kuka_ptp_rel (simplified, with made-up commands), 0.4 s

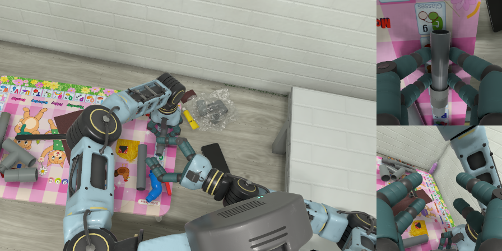R joints 39 30 -76 126 -9 -25 111, 370 151 523, 42 91 -4, 77 -33 54, 38, tips 19 -27 131, 19 27 131, -19 27 131, -19 -27 131. L joints 85 16 -121 57 105 -61 124, 568 145 277, 0 0 -100, -7 -100 0, 14, tips 19 16 131, 19 -14 130, -19 -14 130, -19 16 131. Torso joints 187. Camera -101 137 1488, 50 -5 -87, 9 -99 10

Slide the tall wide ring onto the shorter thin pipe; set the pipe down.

R: PTP_REL {A1 -0.23, A2 0.02, A3 0.02, A4 -0.06, A5 -0.16, A6 0.13, A7 -0.04}
L: PTP_REL {A1 0.06, A2 0.13, A3 -0.03, A4 0.19, A5 -0.04, A6 0.03, A7 0.06}
L: GRIP(19.1)
L: SET_thumb({thumb_x 0.0, thumb_y 21.2, thumb_z 7.2})
L: SET_index({index_x 0.0, index_y -32.7, index_z 16.2})
L: SET_middle({middle_x 0.0, middle_y -34.7, middle_z 18.2})
L: SET_ring({ring_x 0.0, ring_y 34.8, ring_z 19.1})
